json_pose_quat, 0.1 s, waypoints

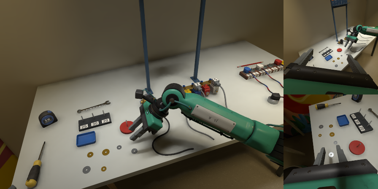R 685 119 102, 15 71 -69, 98 -21 1, 36. L 516 446 326, 76 -62 -21, -65 -66 -37, 110. Camera 236 199 639, 75 -22 -63, -35 -93 -9
{"right": {"position": [0.685, 0.119, 0.102], "rotation": [0.244, -0.713, -0.581, -0.307], "gripper": 0.036}, "left": {"position": [0.516, 0.446, 0.326], "rotation": [0.093, 0.667, -0.399, 0.623], "gripper": 0.110}}

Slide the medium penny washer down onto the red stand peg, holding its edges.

{"right": {"position": [0.678, 0.125, 0.052], "rotation": [0.245, -0.713, -0.581, -0.307]}, "left": {"position": [0.516, 0.445, 0.326], "rotation": [0.092, 0.667, -0.399, 0.623]}}
